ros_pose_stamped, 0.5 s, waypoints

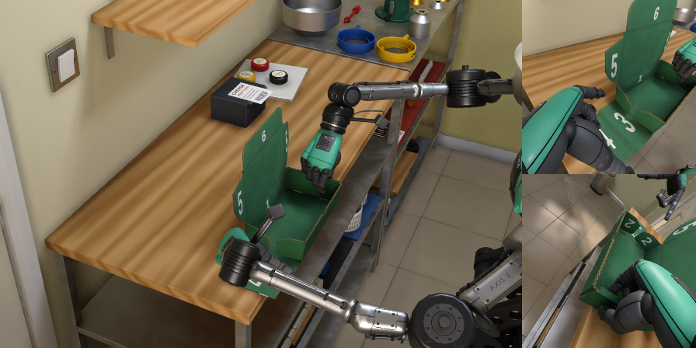R 515 -80 872, 4 -5 -100, 15 99 -4, 0, tips 16 36 123, 16 55 123, 7 46 60, -11 43 56, -22 42 51. L 559 242 928, -34 -55 -76, -86 52 0, 96, tips 26 31 114, 23 -118 119, 6 -44 74, -10 -40 66, -21 -38 59. Base. Camera 253 1206 1863, 25 -77 -59, -95 -32 2
right_pose: {position: {x: 0.5149, y: -0.0798, z: 0.8717}, orientation: {x: 0.076, y: 0.997, z: -0.024, w: 0.022}}
right_gripper: {position: 0.0000}
right_thumb: {thumb_x: 0.0161, thumb_y: 0.0360, thumb_z: 0.1228}
right_index: {index_x: 0.0165, index_y: 0.0549, index_z: 0.1232}
right_middle: {middle_x: 0.0069, middle_y: 0.0456, middle_z: 0.0604}
right_ring: {ring_x: -0.0106, ring_y: 0.0433, ring_z: 0.0562}
right_little: {little_x: -0.0220, little_y: 0.0418, little_z: 0.0512}
left_pose: {position: {x: 0.5588, y: 0.2420, z: 0.9284}, orientation: {x: 0.461, y: -0.817, z: 0.168, w: 0.302}}
left_gripper: {position: 0.0960}
left_thumb: {thumb_x: 0.0255, thumb_y: 0.0314, thumb_z: 0.1135}
left_index: {index_x: 0.0229, index_y: -0.1182, index_z: 0.1186}
left_middle: {middle_x: 0.0062, middle_y: -0.0438, middle_z: 0.0742}
left_ring: {ring_x: -0.0100, ring_y: -0.0402, ring_z: 0.0662}
left_little: {little_x: -0.0214, little_y: -0.0380, little_z: 0.0587}
base: {forward: 0.0000, left: 0.0000, turn_left: 0.000}

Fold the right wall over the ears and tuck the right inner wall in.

right_pose: {position: {x: 0.5136, y: -0.0818, z: 0.8496}, orientation: {x: 0.075, y: 0.997, z: -0.029, w: 0.015}}
right_thumb: {thumb_x: 0.0170, thumb_y: 0.0486, thumb_z: 0.1187}
right_index: {index_x: 0.0183, index_y: 0.0459, index_z: 0.1198}
right_middle: {middle_x: 0.0069, middle_y: 0.0446, middle_z: 0.0630}
right_ring: {ring_x: -0.0108, ring_y: 0.0435, ring_z: 0.0559}
right_little: {little_x: -0.0215, little_y: 0.0418, little_z: 0.0512}
left_pose: {position: {x: 0.5604, y: 0.2424, z: 0.9272}, orientation: {x: 0.460, y: -0.818, z: 0.164, w: 0.303}}
left_thumb: {thumb_x: 0.0256, thumb_y: 0.0315, thumb_z: 0.1134}
left_index: {index_x: 0.0228, index_y: -0.1175, index_z: 0.1184}
left_middle: {middle_x: 0.0062, middle_y: -0.0437, middle_z: 0.0741}
left_ring: {ring_x: -0.0101, ring_y: -0.0402, ring_z: 0.0664}
left_little: {little_x: -0.0212, little_y: -0.0380, little_z: 0.0588}
base: {forward: 0.0001, left: 0.0001, turn_left: 0.000}
